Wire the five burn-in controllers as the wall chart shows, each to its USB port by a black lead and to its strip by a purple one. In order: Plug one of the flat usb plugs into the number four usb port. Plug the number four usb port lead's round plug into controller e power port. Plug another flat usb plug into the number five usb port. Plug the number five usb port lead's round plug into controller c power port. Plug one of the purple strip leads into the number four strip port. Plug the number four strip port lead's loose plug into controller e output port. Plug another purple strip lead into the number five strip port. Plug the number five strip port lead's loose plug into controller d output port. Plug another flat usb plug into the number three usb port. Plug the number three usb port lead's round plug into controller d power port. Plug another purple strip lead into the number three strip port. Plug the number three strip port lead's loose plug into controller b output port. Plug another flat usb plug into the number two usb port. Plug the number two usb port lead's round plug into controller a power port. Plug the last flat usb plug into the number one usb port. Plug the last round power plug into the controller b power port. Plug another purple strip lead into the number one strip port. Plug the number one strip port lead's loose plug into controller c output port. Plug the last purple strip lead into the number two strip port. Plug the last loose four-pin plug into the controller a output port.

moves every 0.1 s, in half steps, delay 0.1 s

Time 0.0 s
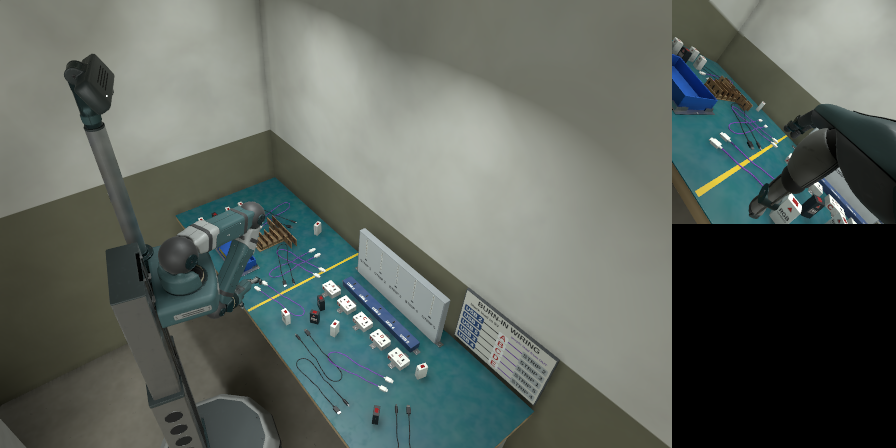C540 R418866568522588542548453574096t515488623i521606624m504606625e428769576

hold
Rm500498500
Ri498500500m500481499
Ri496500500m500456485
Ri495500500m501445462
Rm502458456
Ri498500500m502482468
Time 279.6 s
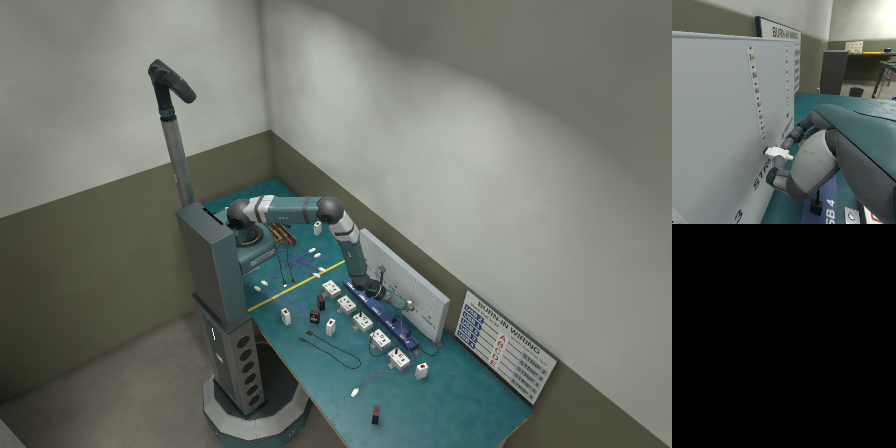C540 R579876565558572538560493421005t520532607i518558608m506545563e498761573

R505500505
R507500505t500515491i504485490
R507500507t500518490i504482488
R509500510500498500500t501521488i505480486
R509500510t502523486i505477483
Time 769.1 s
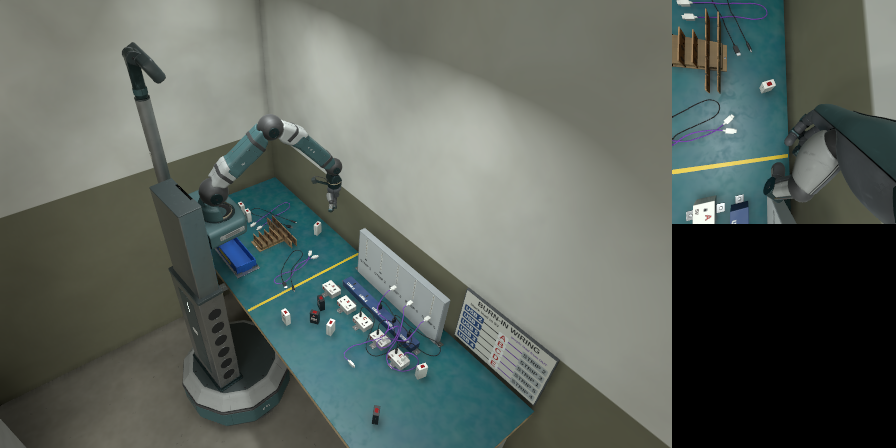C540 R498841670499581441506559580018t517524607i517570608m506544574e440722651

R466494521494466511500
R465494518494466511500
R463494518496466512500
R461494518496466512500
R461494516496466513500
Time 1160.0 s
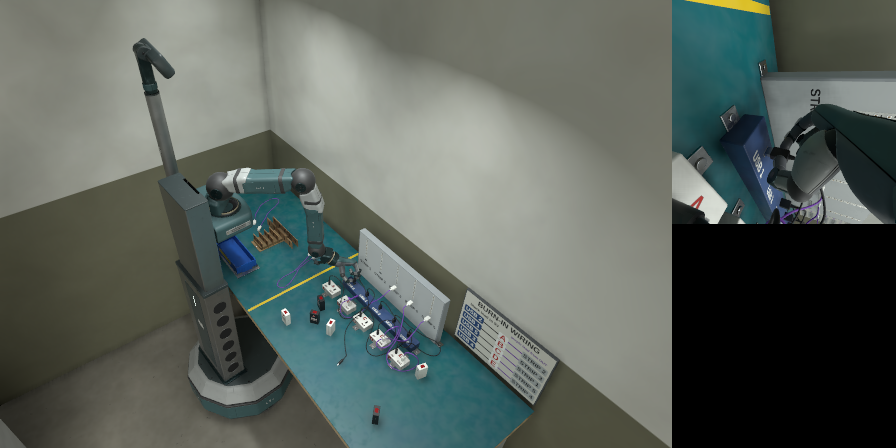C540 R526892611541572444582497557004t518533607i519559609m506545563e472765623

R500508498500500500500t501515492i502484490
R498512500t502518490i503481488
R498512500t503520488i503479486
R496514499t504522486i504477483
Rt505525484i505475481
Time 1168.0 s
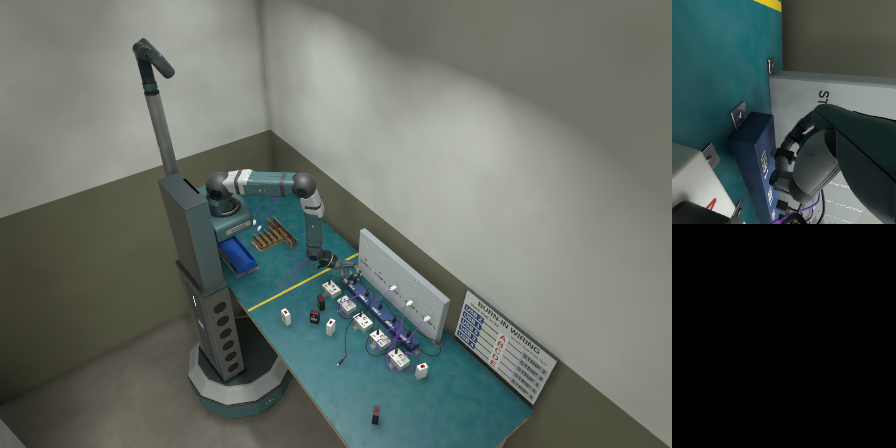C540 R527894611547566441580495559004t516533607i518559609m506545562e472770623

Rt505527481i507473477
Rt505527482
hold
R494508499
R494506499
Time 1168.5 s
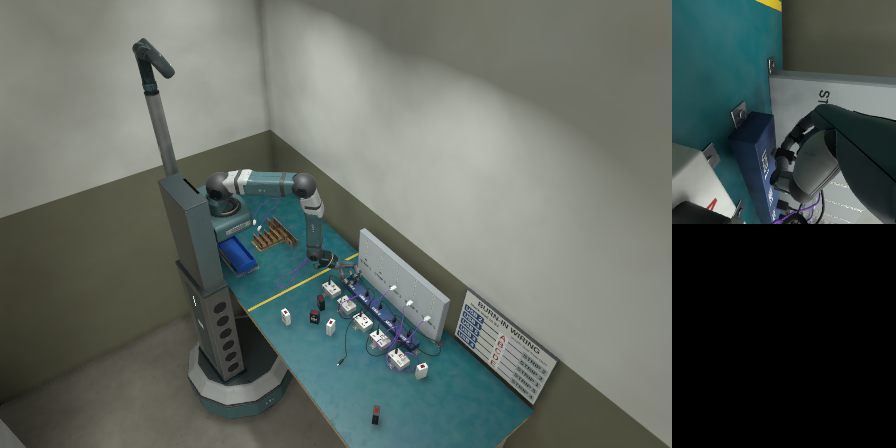C540 R527894611547566441580495559004t516533607i518560609m506545562e472770623

R496502501
R494502501
R494504501
R494506501
R494508501
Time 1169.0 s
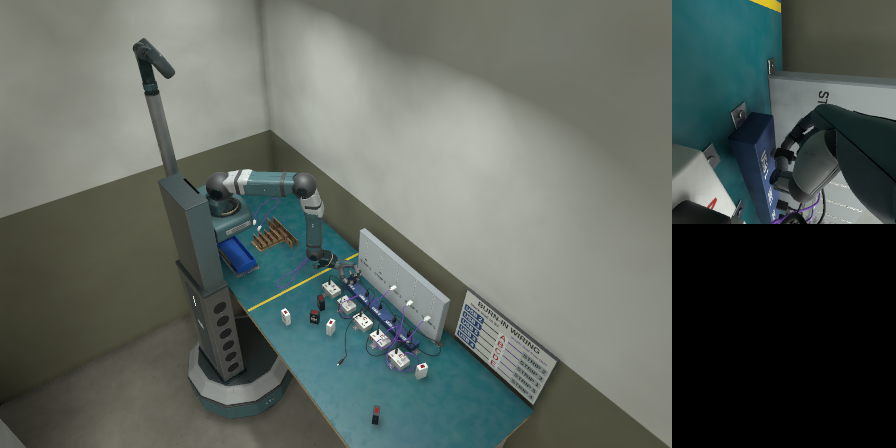C540 R527894611547566441580495559004t516533607i518559610m506545562e472770623

R494512501
hold
R492512501
hold
R492510499500500502500
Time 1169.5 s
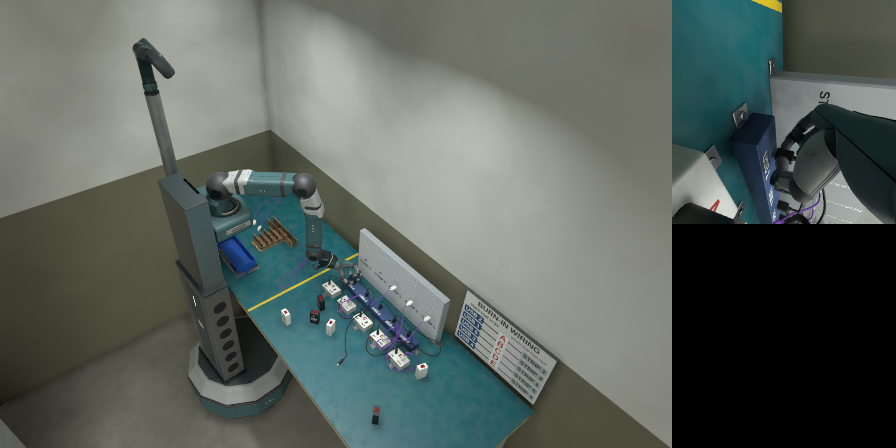C540 R527894611548566441580495559004t515534607i518560610m506545562e473771623

hold
hold
R492512501
R492514501
R492516501
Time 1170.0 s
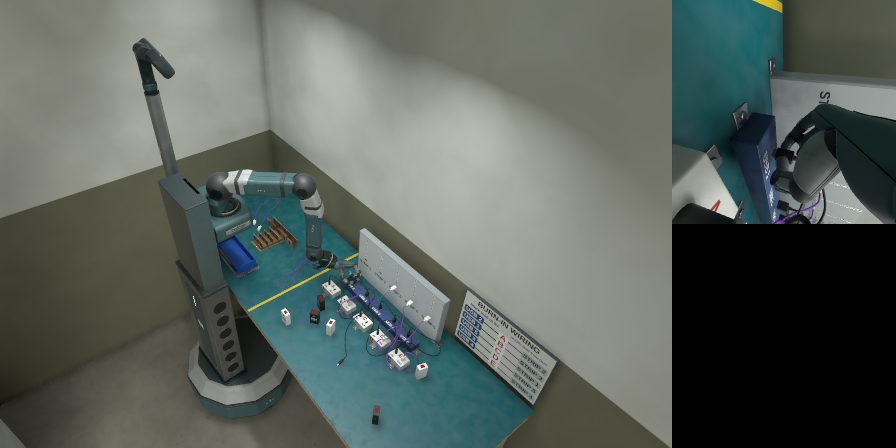C540 R527895611548565441580495559004t515534606i518560610m506545562e473771623

R492520501
R490522500
R492520499
R490518498
R490520500
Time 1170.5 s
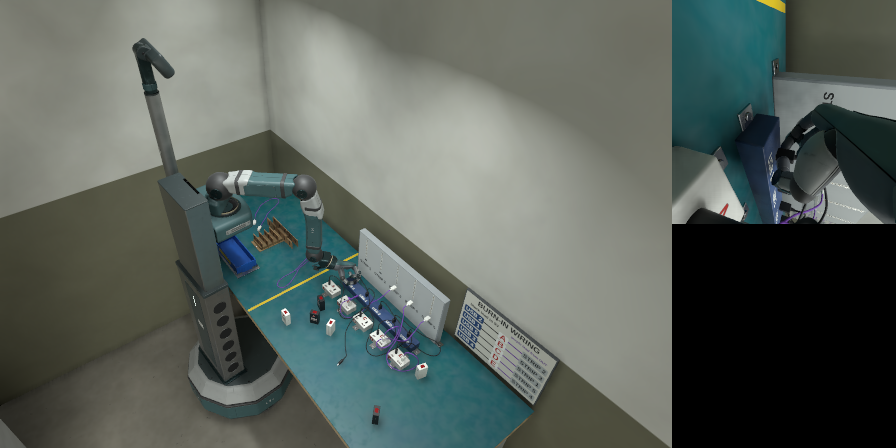C540 R527896611548565441580494559003t514534606i518560610m506545562e473772623

hold
hold
R492514499
R492510499
R494506499
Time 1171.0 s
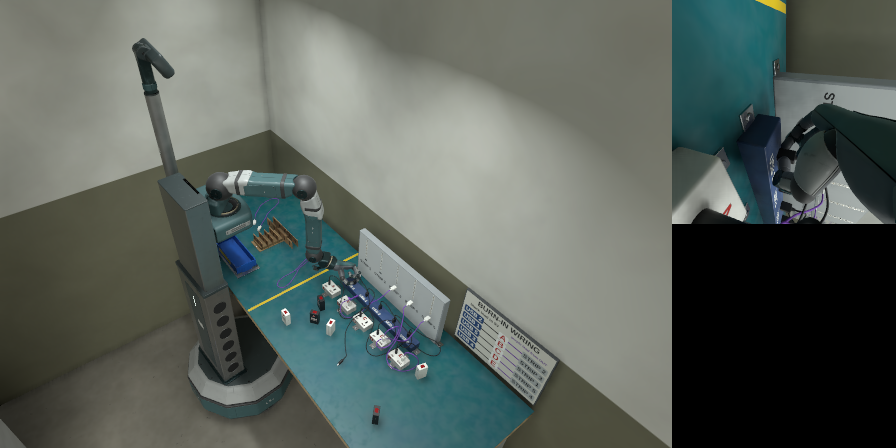C540 R527896611548565441580494559003t513535606i518560610m506545562e473772623

R494504499
hold
R494504499
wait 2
Rt505517490i504481488
Rt501503499i501496499
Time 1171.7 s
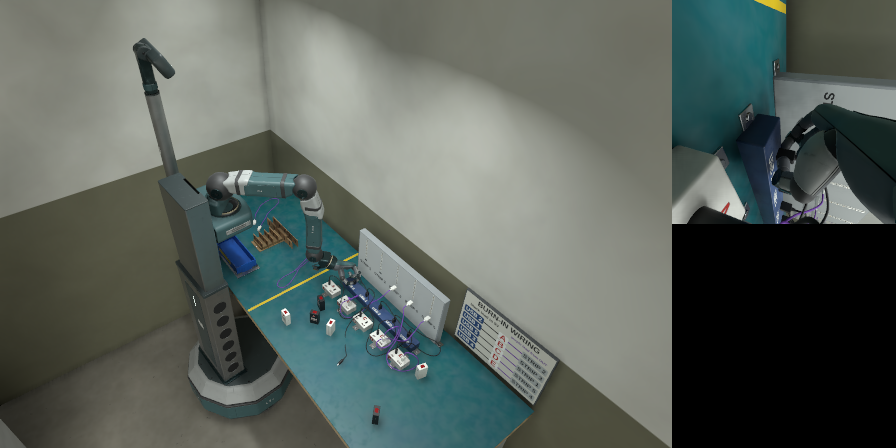C540 R527896611547566441580495559003t514534606i518560610m506545562e473772623

Rt500498500i500502500
Rt500496501i500504500
Rt500491500i499509499m500500502
Rt501490500i499511498m500499506
Rt502493500i499510498m500498507
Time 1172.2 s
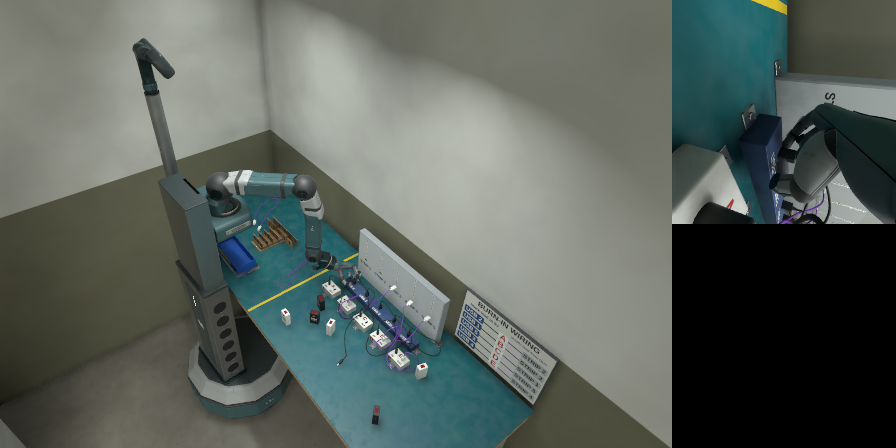C540 R526897611547566441580495559015t514526606i517569609m506544565e473772623

Rt502497500i499504498m500499507
Ri500499499m500500506
Rt501500500i500497500
R497498504t501500500
R492492509500498500500m500500501
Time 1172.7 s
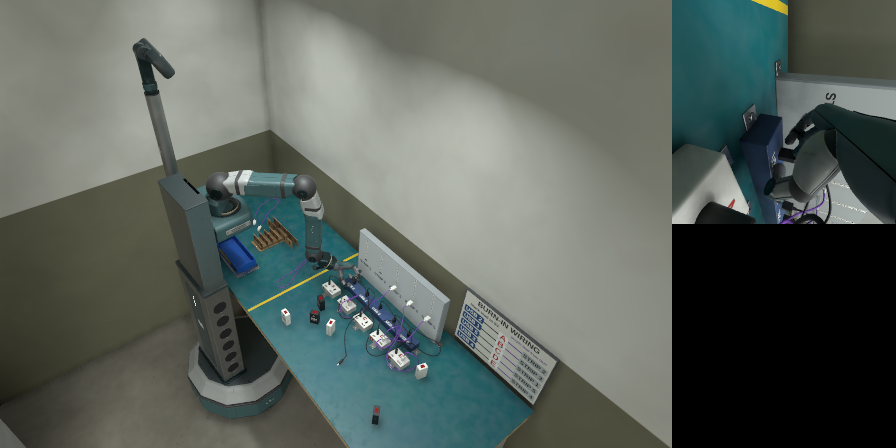C540 R526896611547566441580496560019t516524606i517571607m506543573e473772623

R490484513i500499500
R487480516500496500500
R485480518
R485482516500496500500
R490480513
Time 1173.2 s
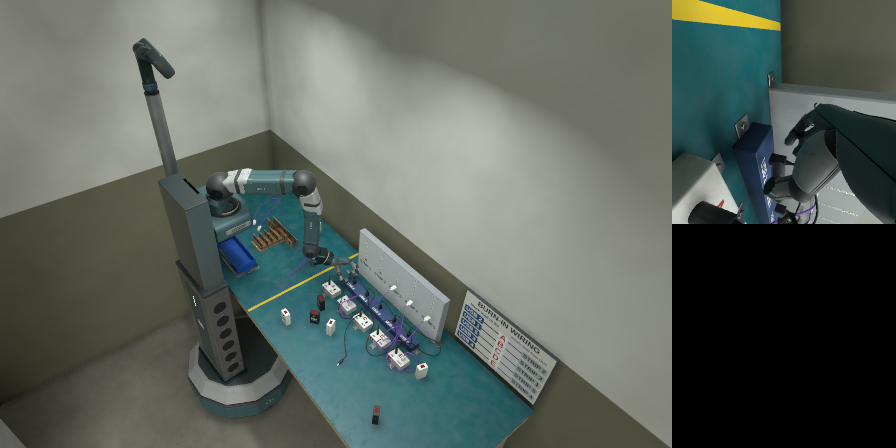C540 R522892615549566443579496562018t517524606i517570608m506543574e472767626

R495476507
R498466502
R500446500
R500426498
R500408500
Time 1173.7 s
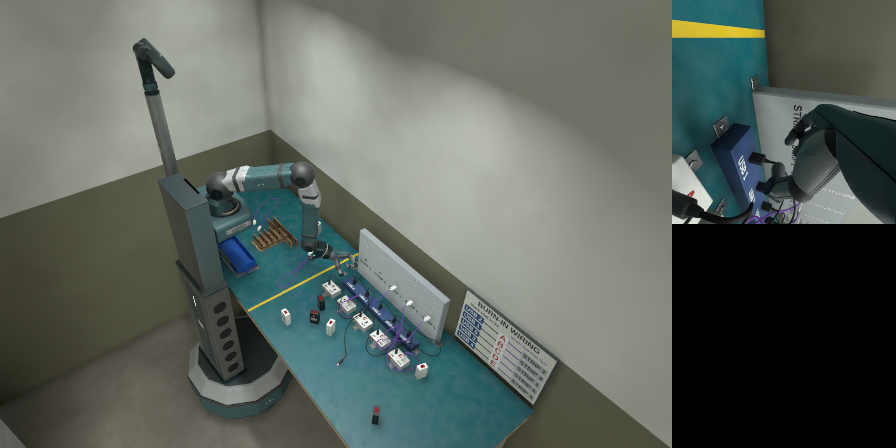C540 R522880616549566443578496562018t517524606i517570608m506543574e470755627

R500398500
R498402502498498502500
R495414507497496508500
R491432517494492513500
R486450524491488517500
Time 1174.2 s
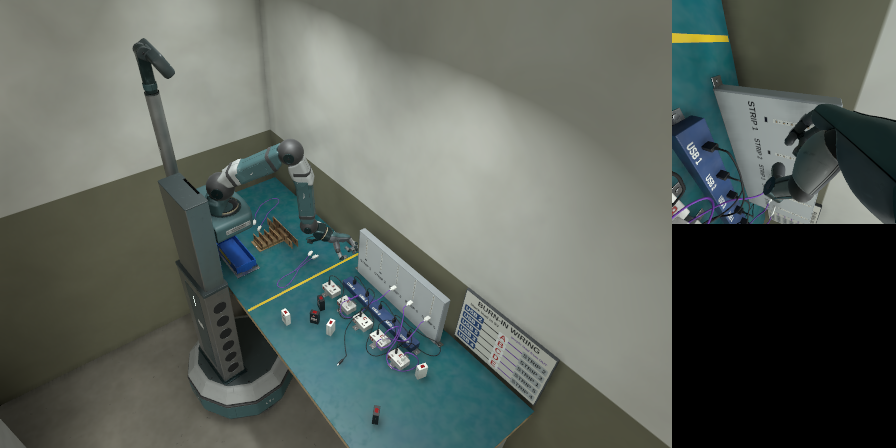C540 R521857618548567443576501565018t517524606i517570608m506543574e458732629

R483470532490484523500
R480482537488482526500
R477486539488480526500
R475486538488480526500
R475486538488478526500
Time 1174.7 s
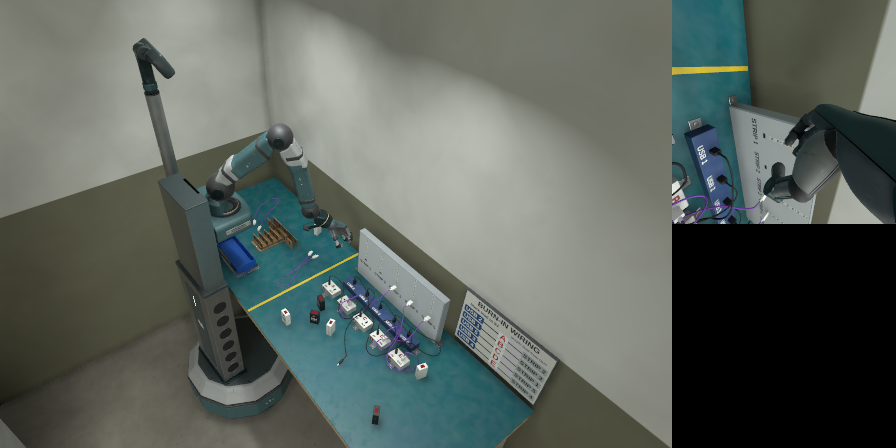C540 R515851627543570443563521574018t517524606i517570608m506543574e451722633

R475488538488478526500
R474488536490478527500
R474488534490478527500
R474488534490478525500
R474488534490476525500
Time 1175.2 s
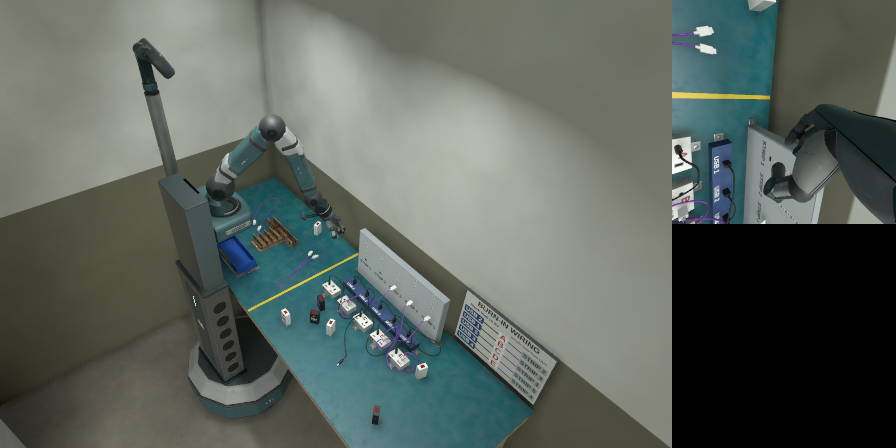C540 R508848636538574444540542582018t517524606i517570608m506543574e444716638

R474486534490476525500
R472488532490476527500
R473488530490476525500
R473488530490476525500
R471488530490476525500
